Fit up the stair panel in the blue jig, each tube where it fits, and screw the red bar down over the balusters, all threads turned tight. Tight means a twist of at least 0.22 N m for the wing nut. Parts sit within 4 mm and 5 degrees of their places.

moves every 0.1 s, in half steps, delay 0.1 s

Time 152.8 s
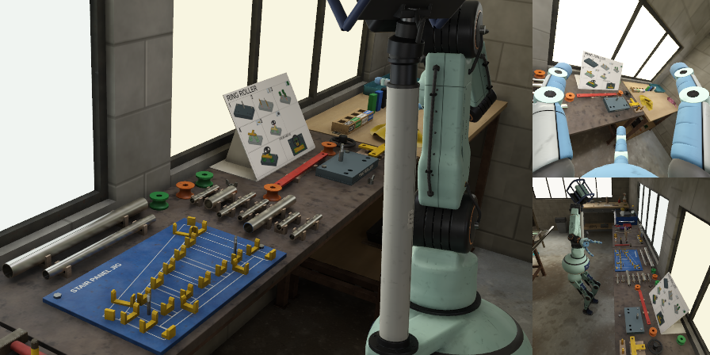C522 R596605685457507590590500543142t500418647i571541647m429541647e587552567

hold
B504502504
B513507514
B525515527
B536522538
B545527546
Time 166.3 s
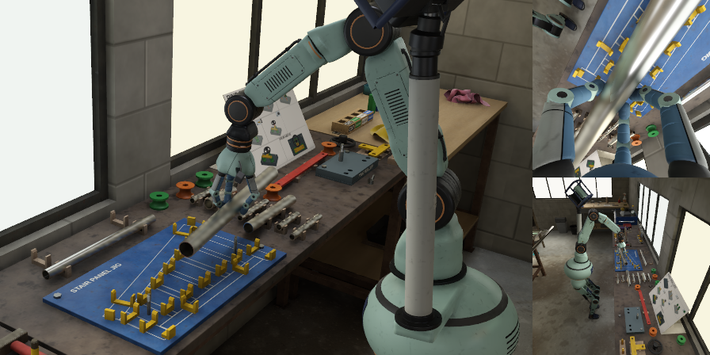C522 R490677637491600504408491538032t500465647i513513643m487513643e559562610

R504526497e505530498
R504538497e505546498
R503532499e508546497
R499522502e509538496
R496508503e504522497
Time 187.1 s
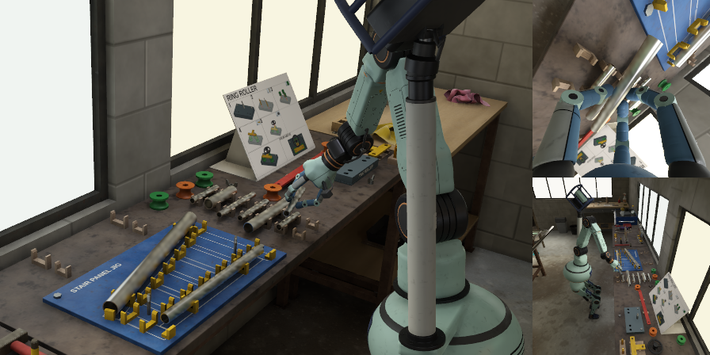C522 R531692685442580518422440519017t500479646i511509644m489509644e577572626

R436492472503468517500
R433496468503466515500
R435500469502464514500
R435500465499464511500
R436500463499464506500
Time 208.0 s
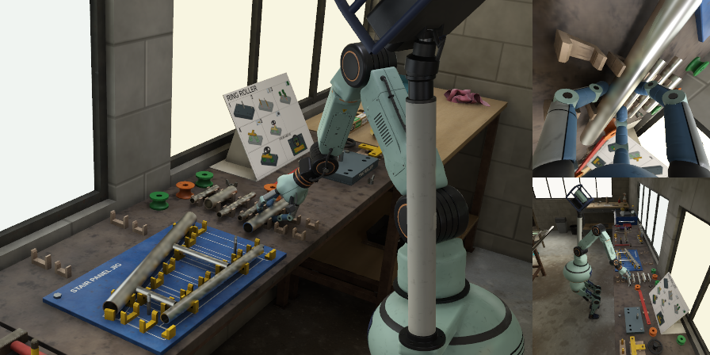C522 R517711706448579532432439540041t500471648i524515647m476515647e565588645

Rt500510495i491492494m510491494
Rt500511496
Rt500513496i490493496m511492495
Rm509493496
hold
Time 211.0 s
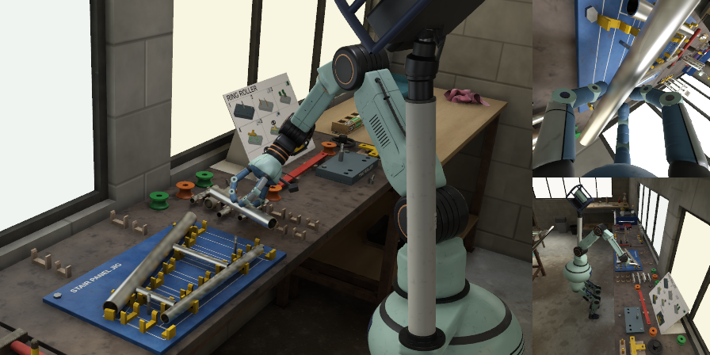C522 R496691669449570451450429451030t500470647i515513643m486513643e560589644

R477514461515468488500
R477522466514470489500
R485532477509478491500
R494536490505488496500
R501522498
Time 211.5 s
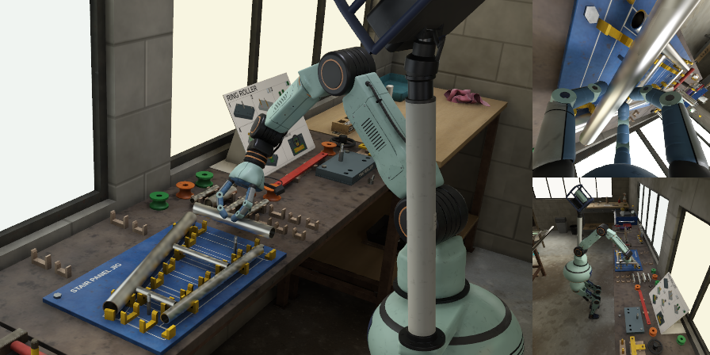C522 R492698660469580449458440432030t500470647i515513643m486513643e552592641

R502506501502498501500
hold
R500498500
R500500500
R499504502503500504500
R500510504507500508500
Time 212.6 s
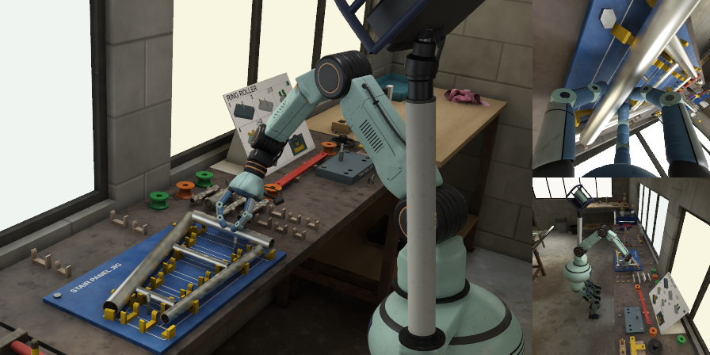C522 R492705661467581451461441429030t500470647i515513643m486513643e551595642

R500518500497500496500
R499514502496500494500
R499506502498500495500
R500502500499500497500
hold
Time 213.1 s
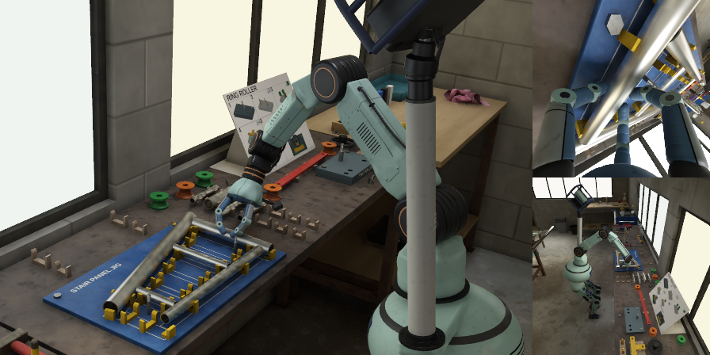C522 R491709661469581450459442430030t500470647i515513643m486513643e549598644

hold
R500500500i497495498m503494498
Rt500509497i501497500m499497500
Rt500502499i508501502m492501502
Rt500497500i513504504m486504503
Rt500496500i514504503m486504503
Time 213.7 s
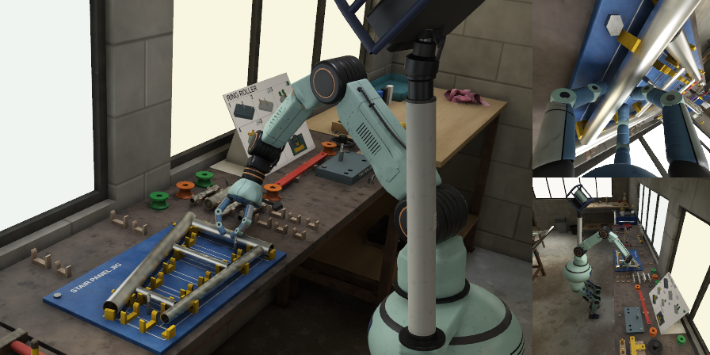C522 R491709661470581450459441430035t500469646i518514644m483514644e549598644

Ri512503502m487503502
Ri505501501m495501501
Ri501500500m499500500
hold
hold
R507480513t500504500i496498500m504498500
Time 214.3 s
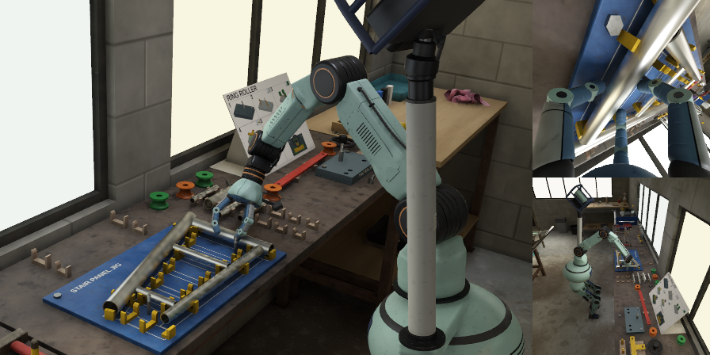C522 R491709661470581450459442430052t500466646i530517646m470517646e549598644

R514460525498502499500
R519454532495512502500t500505500i496498500m504498500
R520458531491524504500t500504500i496498500m504498500
R520464531487530507500t500502499i497498499m503499499
R519470532487532509500t500506498i492496497m508496497
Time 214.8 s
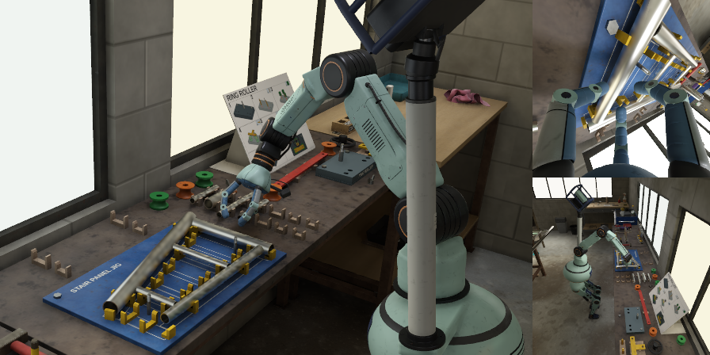C522 R495700667464579450454439436042t500471646i526515646m474515646e554594645

R519476532488534510500t500502500i498499500m502499500
R519478532489534508500t500505499i494496498m506496498
R519482532491534509500t500497502i503502502m497501502
R519486532492536507500t500498501i502501501m498501501
R519488532495536506500
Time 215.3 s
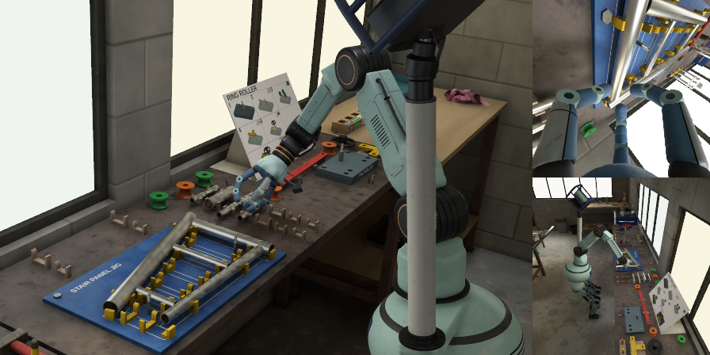C522 R500693677441569458442428462033t500475646i521512645m479512645e562590646

R521490533497536505500
R519492532499536502500
R519494532498536499500
R518496531499536497500
R518498534501536494500
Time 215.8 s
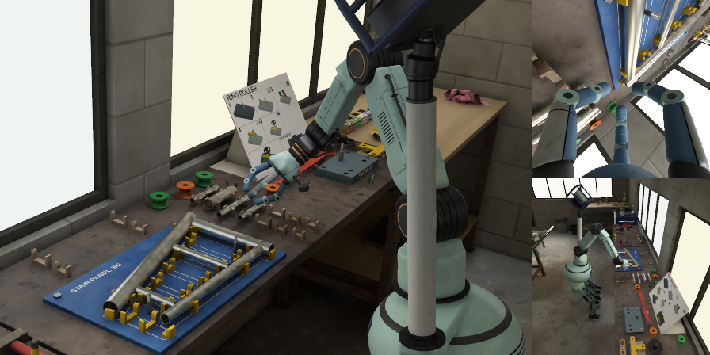C522 R505691686428567479435425485036t500473646i522513646m477513646e568586644

R518498534502536492500
R517500533503534490500
R515502532502534487500
R512502533499534484500
R512504533498534481500
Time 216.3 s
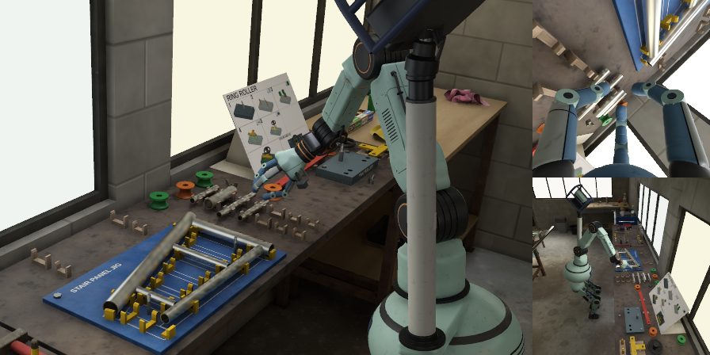C522 R510691696432573503427432507036t500473646i522513646m477513646e570581640

R512506533498532481500
R510510534498530481500
R507516535497530480500
R501524532495532479500
R495530527494530481500
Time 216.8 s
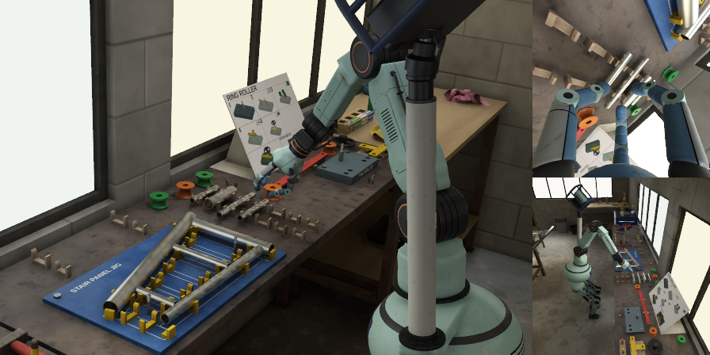C522 R513694706449584519422446532036t500473646i522513646m477513646e569581637

R487534520497522487500
R484534514498514495500
R490520506499508497500
hold
hold
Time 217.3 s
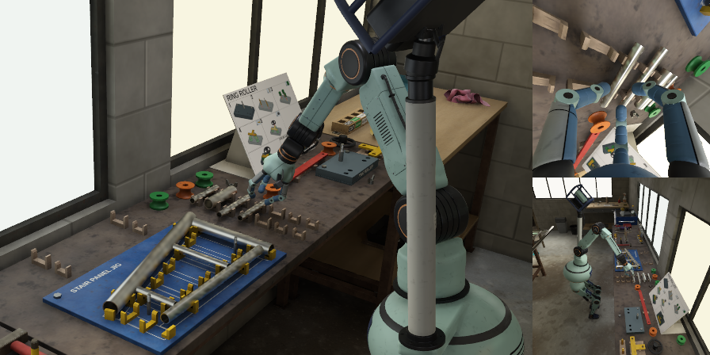C522 R511701710460588524424453545036t500473646i522513646m477513646e563585641

hold
R491518504
R484536510502500501500
R479546514
R479542514
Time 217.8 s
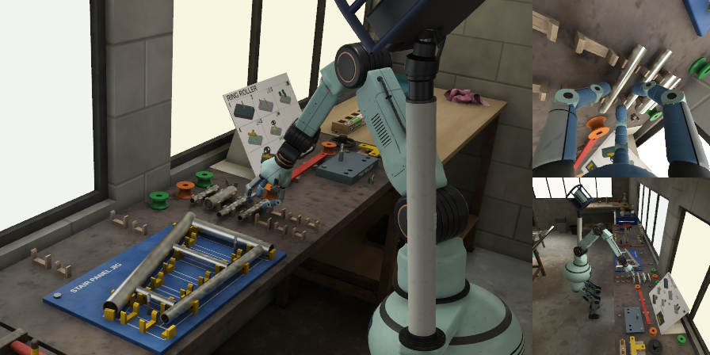C522 R508706712459588524424453544036t500473646i522513646m477513646e561588643

R484536510
R488526505
R495514502
hold
hold
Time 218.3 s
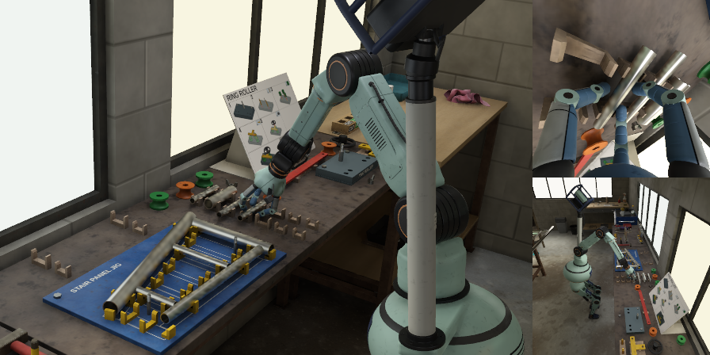C522 R505713714459588524424452544036t500473646i522513646m477513646e558594647

Rt500506500i496498500m504498500
Rt500512500i491495500m509495500
Ri491495500m509495500
Rt500502499i497498499m503498499
Rt500504496i495496496m505496496
Rt500507495i493494494m507494494
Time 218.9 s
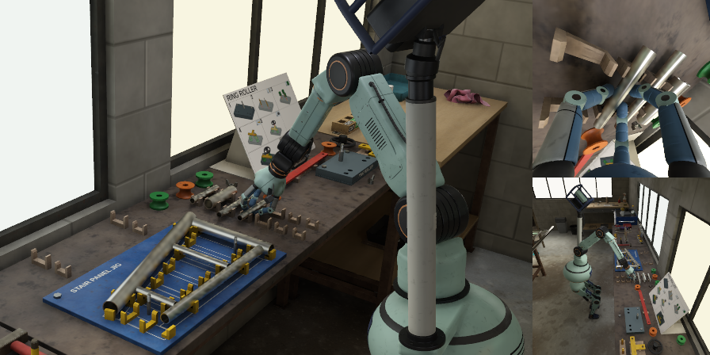C522 R505713714459588525424452544024t500480648i516511647m483511647e558594647

Ri494495496m506495496
Rt500510496i495495498m505495498
Ri497495499m503495499
hold
Ri498494498
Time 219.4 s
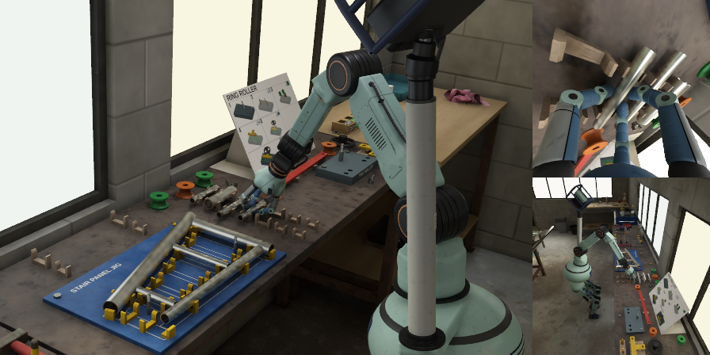C522 R505713714459588525424452544020t500479646i513510644m487510644e558594647

R500496500
R500478500
R498458499500498500500i498494498m502494498
R497436492503490504500
R493422478504482509500
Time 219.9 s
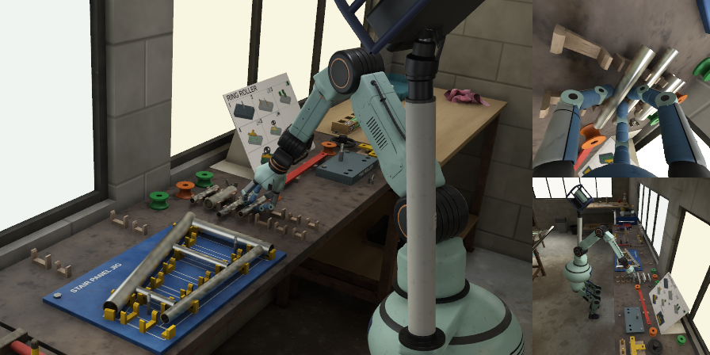C522 R505709714459588524424452544020t500479646i513509644m487510645e559592646

R487428460507476513500
R478444442510470516500i498493498m502493498
R475464431507468517500t500509497i494495497m506495497
R472476427506468519500
R473486426504468518500
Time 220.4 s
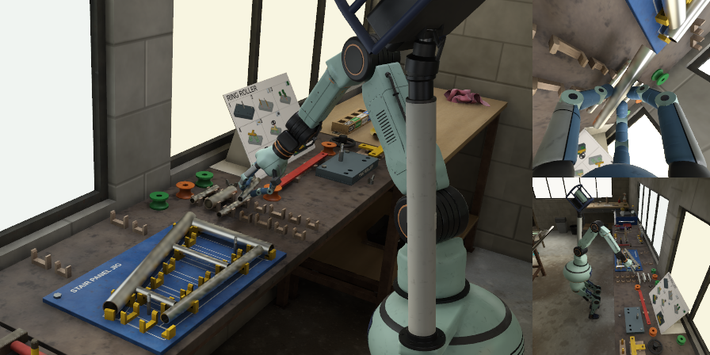C522 R500693701444581519422441522019t500479647i513509644m487509644e564581636

R475492426503466517500
R473494426502464514500
R472498427501464512500
R471500425498464508500
R471502425497464505500
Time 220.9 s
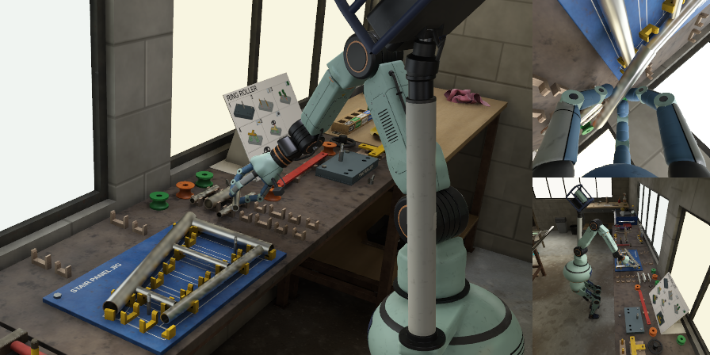C522 R492690680430571501429430496017t500479647i510509644m490509644e564579632

R469500424498462504500
R469500424500462500500
R469500424501464494500
R469498424502464492500
R468498425504464488500
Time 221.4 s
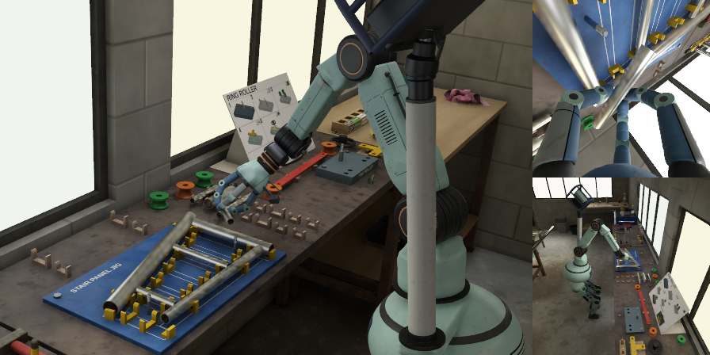C522 R484690659433571477434430473017t500478647i510509644m490509644e560580629

R470498426505466487500
R468498425507466486500
R469500428510468485500
R469502428513470484500
R470504426513470484500
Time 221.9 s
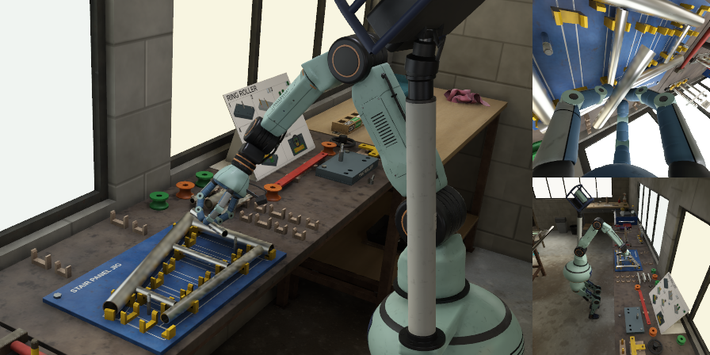C522 R476690638453580463438440449017t500478647i510509644m490509644e554580623

R469508424513470484500
R470514426514472485500
R474528433515472488500
R478540442513474488500
R486544466508484493500
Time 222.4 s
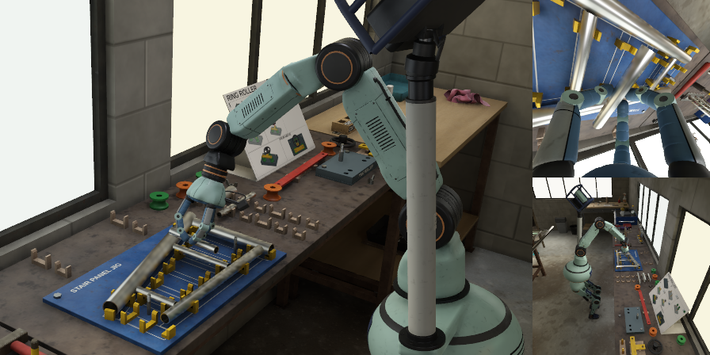C522 R469694619475590465448457426017t500479647i510509644m490509644e546583615

R495540488503492499500
R501524498
R502508501500500500500
hold
R500498500
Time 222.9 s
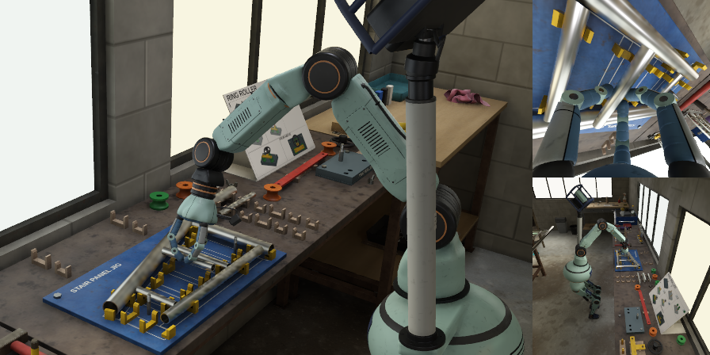C522 R467703614481592467453462420017t500479647i510509644m490509644e540588615

R500500500
R499516502502500501500
R497532501504502502500
R497534501
R499526502
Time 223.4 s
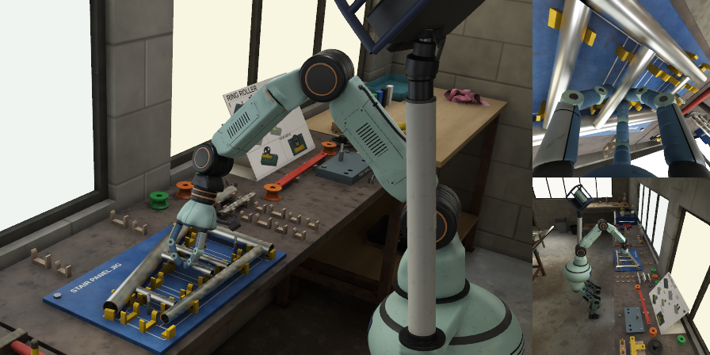C522 R467707615480593468453463420017t500479647i510509644m490509644e539589615

R502516501
hold
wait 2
Rt500505498i499498499m501498499
Rt500501500i499500500m501500500
Rt500498500i502501500m498501500
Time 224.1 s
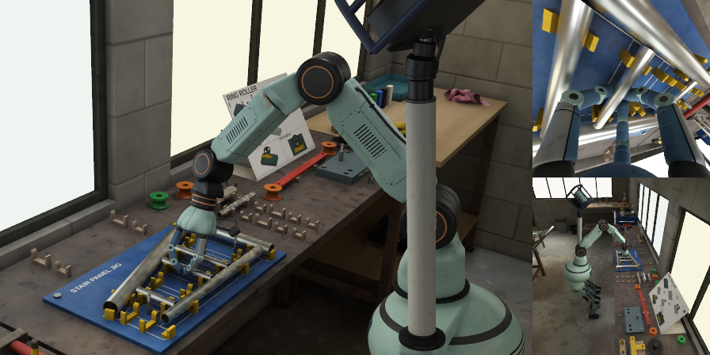C522 R467710615480593468453463420017t500478647i510509644m490509644e537591616

Rt500496500i504502500m496502500
Rt500495499i508503501m492503501
Ri509503502m491503502
Rt500499499i508502502m492502502
Rt500501500i505501502
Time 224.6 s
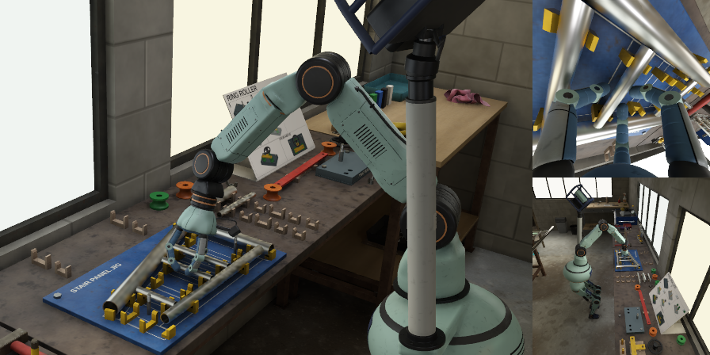C522 R467710615480593468453463420031t500473647i518513645m482513645e537591615

Ri503500501m497500501
Rm498500501
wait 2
R503478508t500499500i501501500m499500500
R509454518499502502500
R513436536496512503500
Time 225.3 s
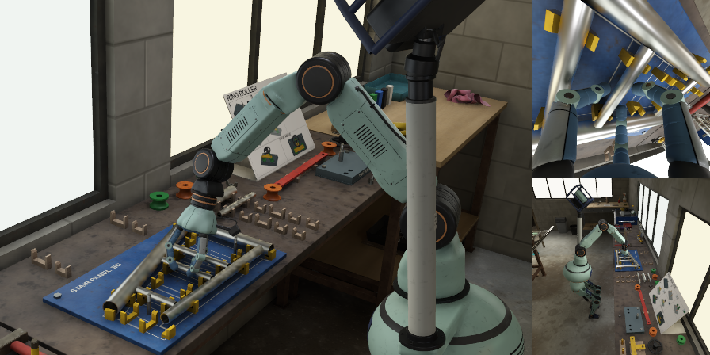C522 R467708615480593468453463420036t500474647i522513646m478513647e538590615

R515432555494522504500
R513440572492530507500
R508460581489532508500
R503476587489534508500
R499484589491534509500
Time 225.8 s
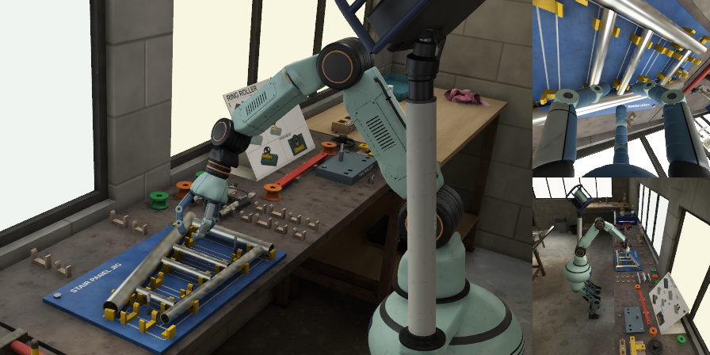C522 R470693631468589468440455434037t500473647i523514646m477513647e548582619

R501492586493534510500
R502498584495536509500
R502500584496536507500
R506502581497536505500
R511502580499536506500
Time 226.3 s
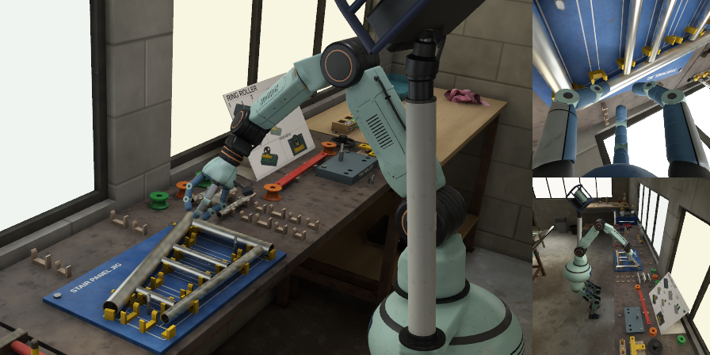C522 R470690655452584475426446460037t500473647i523514646m477513647e552584627

R515500580500536504500
R523500579500536500500
R526500576501536498500
R530500574501538498500
R534500574500538496500
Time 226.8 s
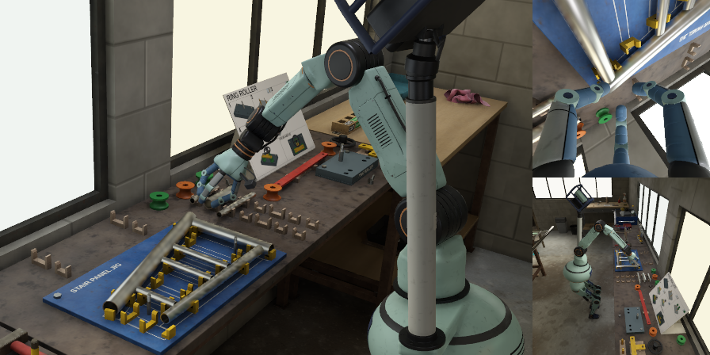C522 R475690677444583492418444487037t500473647i523514646m477513647e555585632

R540500572501536494500
R543500569500534491500
R549500568498536490500
R552504569499536488500
R551508571497534487500
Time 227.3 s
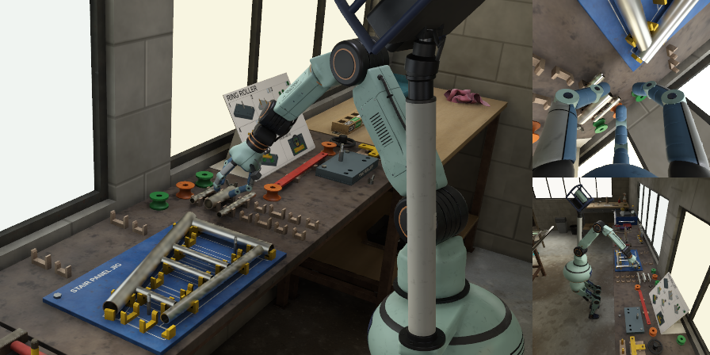C522 R486690697450586510416449517037t500473647i523514646m477513647e558584635

R549512575495534488500
R540524572497532489500
R525536560497528492500
R507540539498518495500
R494538520499508497500
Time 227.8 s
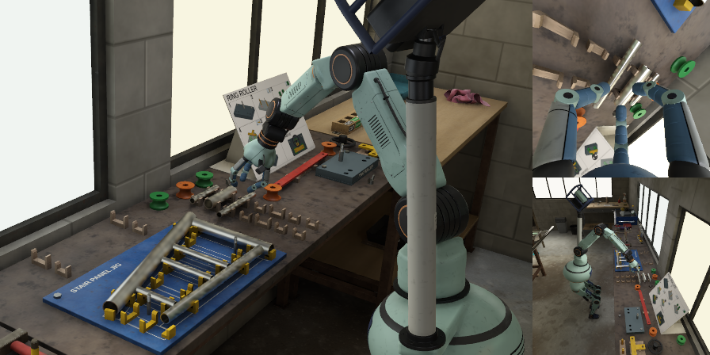C522 R498696716463591520420458543037t500473647i523514646m477513647e558590643

R493524505
hold
R498500499
hold
R499502502
